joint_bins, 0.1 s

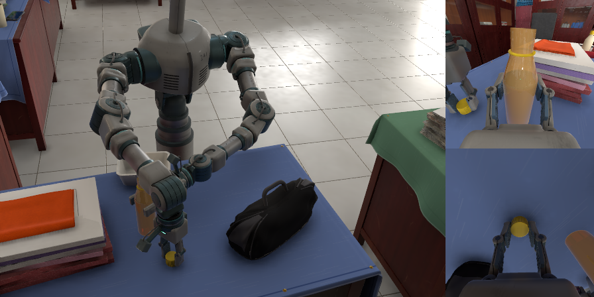R joints 110 25 -115 40 -68 80 -104, 707 -321 22, 0 1 -100, -90 -43 -1, 32. L joints 82 -9 -86 63 -19 3 -93, 573 -350 104, 27 -96 -5, -96 -27 -1, 52. Torso joints 186. Base. Camera 1418 -606 922, -70 42 -59, 49 87 3

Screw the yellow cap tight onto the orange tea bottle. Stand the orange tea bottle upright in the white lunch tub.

130 129 128 130 128 129 127 60 128 128 128 128 128 128 128 111 128 128 128 128
